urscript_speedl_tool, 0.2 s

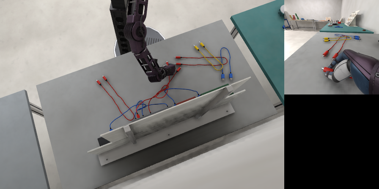R 137 1197 567, -6 78 62, 100 0 9, 3, tips 14 27 104, 14 46 105, 6 37 58, -8 34 52, -17 33 47. Base. Camera 2058, -2 95 30, 100 2 0

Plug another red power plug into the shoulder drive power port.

speedl(in_tool([0.068, 0.028, -0.090, -0.08, 0.00, 0.10]), a=5)
rq_move(255)
set_thumb([-0.002, 0.004, -0.002])
set_index([-0.002, 0.000, -0.003])
set_middle([0.000, 0.000, -0.007])
set_ring([0.000, 0.000, -0.005])
set_little([-0.002, 0.000, -0.007])
set_base([0.000, 0.000, 0.00])
